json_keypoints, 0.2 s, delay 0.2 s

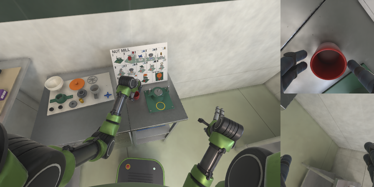R 388 -391 141, 69 -38 -62, 55 -30 78, 126, tips 0 -75 146, 12 74 147, -12 74 147. L 590 71 38, 0 0 -100, 83 -56 0, 72, tips 0 45 145, 12 -44 147, -12 -44 147. Base. Camera 103 4 813, 54 4 -84, 7 -100 0
{"right": {"points": [305.3, -346.1, 216.1, 347.7, -369.5, 84.2, 427.5, -413.1, 198.6], "thumb": [0.0, -74.9, 145.6], "index": [11.5, 73.7, 146.7], "middle": [-11.5, 73.7, 146.7]}, "left": {"points": [590.7, 70.8, 158.5, 628.5, 45.1, 38.4, 552.2, 96.4, 38.6], "thumb": [0.0, 45.2, 145.5], "index": [11.5, -43.9, 146.6], "middle": [-11.5, -43.7, 146.5]}, "base": [0.0, 0.0, 0.000]}

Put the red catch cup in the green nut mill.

{"right": {"points": [305.2, -346.1, 216.1, 347.6, -369.4, 84.3, 427.3, -413.1, 198.6], "thumb": [0.0, -74.8, 145.6], "index": [11.5, 73.6, 146.8], "middle": [-11.5, 73.6, 146.8]}, "left": {"points": [592.7, 71.3, 160.2, 624.7, 50.2, 40.2, 561.2, 92.4, 40.1], "thumb": [0.0, 36.7, 145.5], "index": [11.5, -35.5, 146.6], "middle": [-11.5, -35.1, 146.5]}, "base": [0.0, 0.1, 0.000]}
